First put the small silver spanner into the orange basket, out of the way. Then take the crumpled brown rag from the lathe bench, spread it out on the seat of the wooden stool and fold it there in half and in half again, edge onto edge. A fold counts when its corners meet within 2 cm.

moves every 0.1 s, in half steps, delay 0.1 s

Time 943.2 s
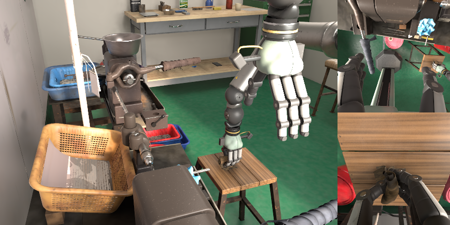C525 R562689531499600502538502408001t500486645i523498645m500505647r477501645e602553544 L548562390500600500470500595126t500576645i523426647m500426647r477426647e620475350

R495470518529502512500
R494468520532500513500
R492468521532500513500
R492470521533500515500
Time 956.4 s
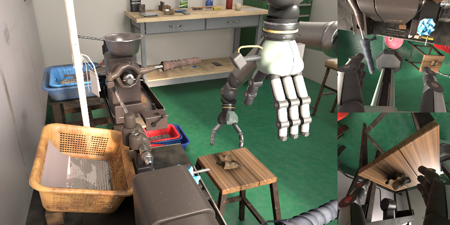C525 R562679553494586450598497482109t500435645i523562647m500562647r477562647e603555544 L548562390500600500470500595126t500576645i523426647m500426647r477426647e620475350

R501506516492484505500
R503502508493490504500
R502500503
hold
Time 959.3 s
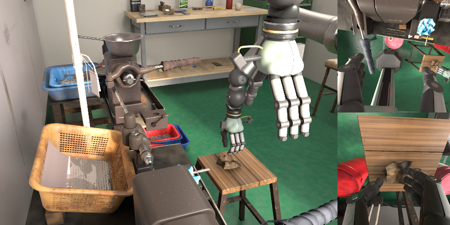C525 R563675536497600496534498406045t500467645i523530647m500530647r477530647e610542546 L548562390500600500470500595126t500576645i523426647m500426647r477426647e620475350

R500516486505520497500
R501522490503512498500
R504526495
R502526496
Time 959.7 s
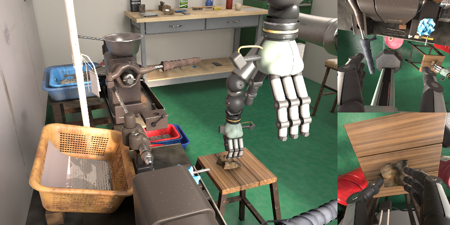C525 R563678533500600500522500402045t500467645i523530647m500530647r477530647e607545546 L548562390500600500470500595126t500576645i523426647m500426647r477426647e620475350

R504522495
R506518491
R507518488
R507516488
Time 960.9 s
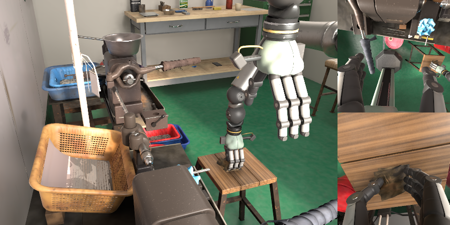C525 R564689530500600500521500402045t500467645i523530646m500530647r477530646e603552544 L548562390500600500470500595126t500576645i523426647m500426647r477426647e620475350

R502472499t500495500i500507500m500507500r500507500
R501462502502494499500t500491500i500510500m500509500r500510500
R504458507502488499500t500489500i500511500m500511500r500511500
R505466511500478500500t500488500i500511500m500511500r500511500
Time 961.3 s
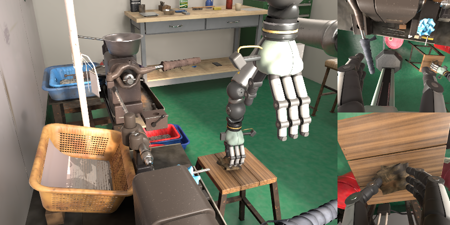C525 R564683531500600500524500403056t500462645i523537646m500537647r477537647e605549545 L548562390500600500470500595126t500576645i523426647m500426647r477426647e620475350

R502478515500470500500t500487500i500511500m500512500r500511500
R504484517500466500500i500509500r500509500
R505486518500466500500
R506486517500466500500
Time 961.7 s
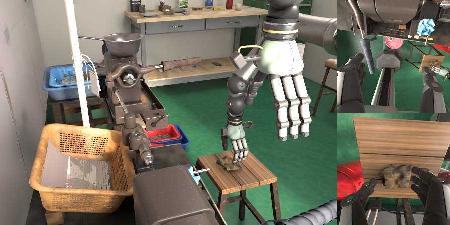C525 R565679534500600500546500411081t500450645i523549647m500549647r477549647e607545546 L548562390500600500470500595126t500576645i523426647m500426647r477426647e620475350

R506486517500464500500i500501500r500501500
R505488516500468500500
R503490512500474500500
R503492508501482502500
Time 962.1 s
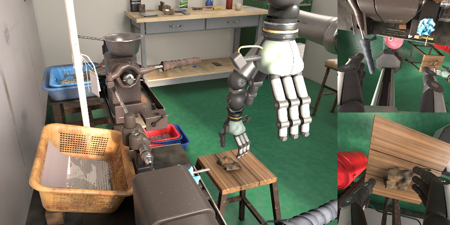C525 R566676538501600500568500427084t500448645i523550647m500550647r477550647e609542546 L548562390500600500470500595126t500576645i523426647m500426647r477426647e620475350

R502494506501488502500
R502496503500494500500
hold
hold
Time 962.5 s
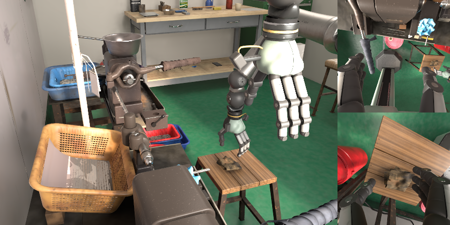C525 R566676539500600500572500431084t500448645i523550647m500550647r477550647e609541546 L548562390500600500470500595126t500576645i523426647m500426647r477426647e620475350

R503506493500506500500t500502500i500498500m500498500r500498500
R504514488498510501500t500505500i500495500m500495500r500495500
R503520486497514499500
R504524483499516498500i500495500m500496500r500495500
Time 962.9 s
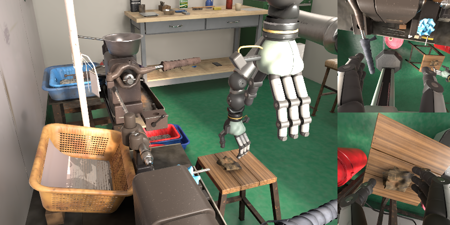C525 R566679537500600499567499426077t500451645i523547647m500546647r477547647e608544546 L548562390500600500470500595126t500576645i523426647m500426647r477426647e620475350

R504528483500514500500
R504530488500510500500t500502500
R503530493500506500500t500499500m500498500
R501528497t500506500i500495500m500495500r500496500
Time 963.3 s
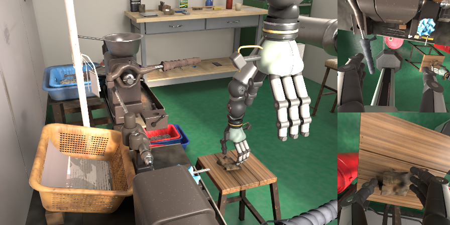C525 R567685535501600499561499421074t500453645i523544647m500545647r477544647e606547545 L548562390500600500470500595126t500576645i523426647m500426647r477426647e620475350

R502522499t500501500i500499500m500499500r500499500
R502516499t500502500i500498500m500499500r500498500
Rt500506500i500496500m500496500r500496500
R502500499t500505500i500497500m500496500
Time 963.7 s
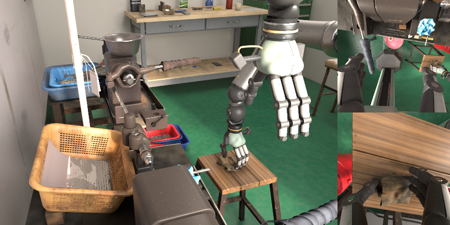C525 R566690535501600499561499421070t500455645i523542647m500542647r477542647e603551544 L548562390500600500470500595126t500576645i523426647m500426647r477426647e620475350

Rt500503500m500497500r500497500
Rt500502500i500498500m500497500r500497500
Ri500498500
R502500499499500498500
R500500500496500498500
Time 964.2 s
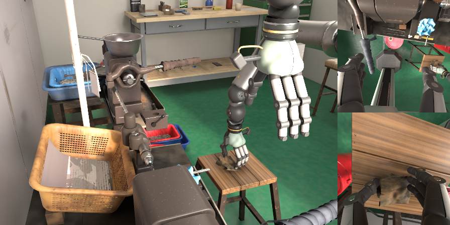C525 R567690535501600498561498421061t500459645i523538647m500538647r477538647e603551544 L548562390500600500470500595126t500576645i523426647m500426647r477426647e620475350

Ri500499500
Rm500499500r500499500
Ri500499500
hold
Rm500499500r500499500
R502500496t500506500i500496500m500496500r500496500
R506500494t500516497i500491499m500491499r500491499
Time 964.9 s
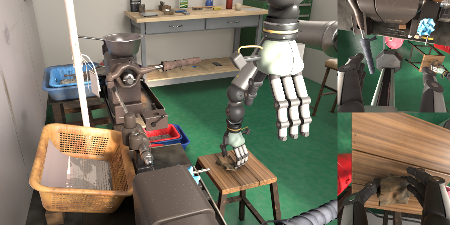C525 R566690535502600497561497421060t500460645i523537647m500537647r477538647e603551544 L548562390500600500470500595126t500576645i523426647m500426647r477426647e620475350

R506500491t500526494i500486498m500486498r500486498
R507500493t500529491i500484497m500483497r500483497
R506500494t500524492i500484497m500484497r500484497
R506498494t500516495i500487498m500486498r500486498
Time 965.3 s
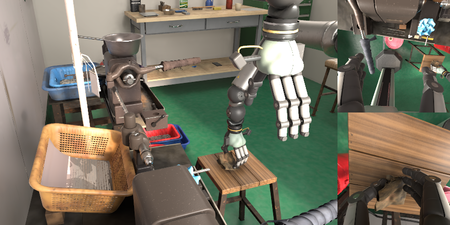C525 R567690534502600497561496421028t500480641i523525645m500525645r477526645e603551544 L548562390500600500470500595126t500576645i523426647m500426647r477426647e620475350

R505498492t500507499
R506500494t500498504i500496501m500496501r500496501
R506500494t500494505i500500502r500499502
R504500495t500493505m500500502r500501502
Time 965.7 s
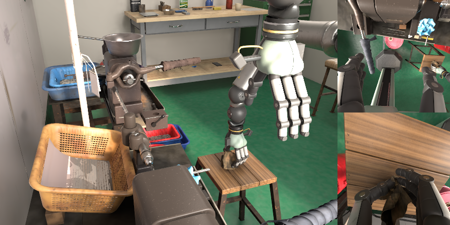C525 R568690533502600497561496421005t500491639i523513644m500513644r477513644e603551544 L548562390500600500470500595126t500576645i523426647m500426647r477426647e620475350

R502502499
Rt500496502i500500501
Rt500496502i500500501
hold
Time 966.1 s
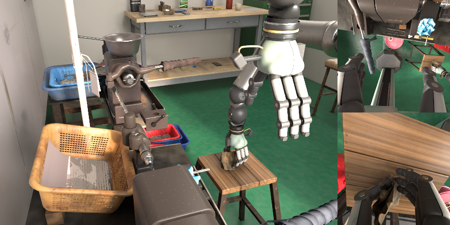C525 R568690532502600497561496421010t500485643i523514646m500513645r477513645e603551544 L548562390500600500470500595126t500576645i523426647m500426647r477426647e620475350

Rt500497502i500501501m500502502
R503502501500502500500t500496501i500502500m500503501r500503501
R503502501500506500500t500491502i500507501m500509502r500508502
R504504502500510500500t500485502i500514501m500516502r500515502
R504504502500510500500t500483501i500515500m500518501r500516501
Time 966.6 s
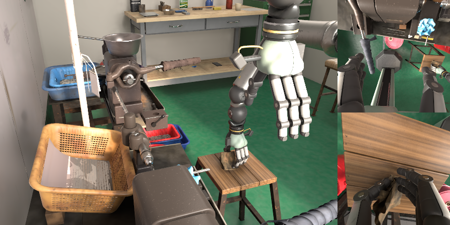C525 R568690532502600497558496419015t500482644i523518647m500515645r477516646e603551544 L548562390500600500470500595126t500576645i523426647m500426647r477426647e620475350

R506504501502510499500t500484501m500517501r500515500
R504504502502510499500t500485501m500513501r500512500
R504502502500508500500t500488501i500503500m500510501r500509500
Rt500490501m500507500
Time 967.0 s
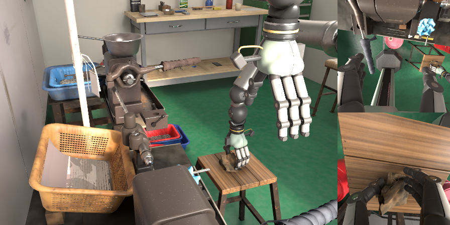C525 R568690533501600497552497415046t500468644i523531646m500532646r477533646e603551544 L548562390500600500470500595126t500576645i523426647m500426647r477426647e620475350

Rr500502500
Rt500501500i500498500m500499500r500499500
Rt500511498i500495499m500493499r500494499
Rt500519496i500491498m500488499r500490499
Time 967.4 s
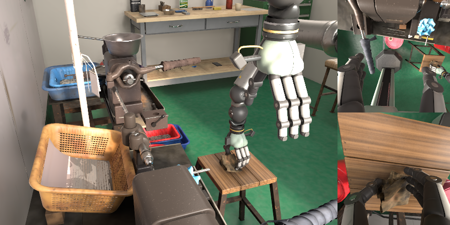C525 R569690533501600497552497414052t500465644i523530646m500535646r477535646e604551544 L548562390500600500470500595126t500576645i523426647m500426647r477426647e620475350

Rt500523494i500489497m500487498r500488498
Rt500517496m500489499r500490499
Rt500509499i500493500r500493500
Ri500495500m500494500r500494500
